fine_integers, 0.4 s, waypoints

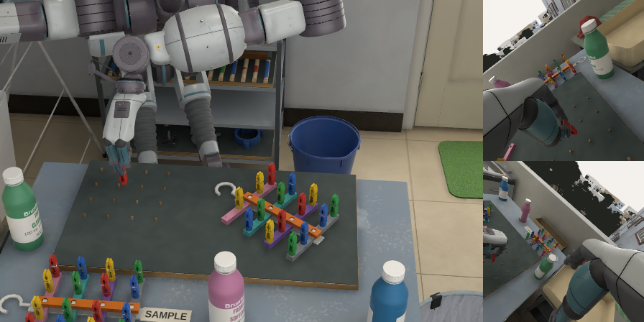R 550 -479 363, 0 0 -100, 100 0 0, 119, tips 21 -14 152, 30 130 154, 6 130 155. L 657 -214 105, 2 0 -100, -94 33 -2, 0, tips 22 -47 153, 25 -73 154, 9 -54 86. Camera 2087 -288 1240, -76 19 -63, 25 97 -1
55032,-47860,36285,22218,22199,14,11900,2127,-1357,15191,2995,12958,15361,573,13026,15451,65656,-21445,10527,-18087,25473,-100,0,2151,-4671,15263,2480,-7318,15430,897,-5415,8622

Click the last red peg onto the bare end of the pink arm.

54974,-47945,36278,22214,22198,8,11900,2125,-1353,15192,2996,12954,15362,572,13023,15453,71633,-12981,10783,-15575,27065,-274,25,2325,-6237,14664,2699,-5790,14886,898,-5414,8107
